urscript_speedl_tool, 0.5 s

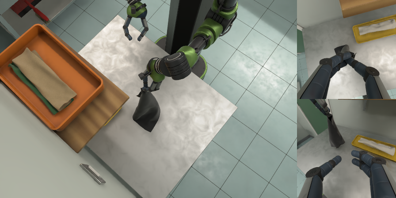R -68 1063 610, -10 54 -83, -99 0 12, 24, tips 0 -21 145, 12 20 146, -12 20 147. L -12 1026 355, -33 90 -29, -50 10 86, 0, tips 0 6 144, 12 2 145, -12 -4 146. Base. Camera 2141, 0 96 28, 100 0 0

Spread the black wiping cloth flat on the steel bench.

speedl(in_tool([0.000, 0.000, -0.001, 0.00, 0.00, 0.00]), a=5) # right
rq_move(207) # right
set_thumb([0.000, 0.000, 0.000]) # right
set_index([0.000, 0.000, 0.000]) # right
set_middle([0.000, 0.000, 0.000]) # right
speedl(in_tool([0.036, 0.048, -0.098, 0.11, 0.31, 0.51]), a=5) # left
rq_move(254) # left
set_thumb([0.000, 0.000, 0.000]) # left
set_index([0.000, 0.000, 0.000]) # left
set_middle([0.000, 0.000, 0.000]) # left
set_base([0.000, 0.000, 0.000])
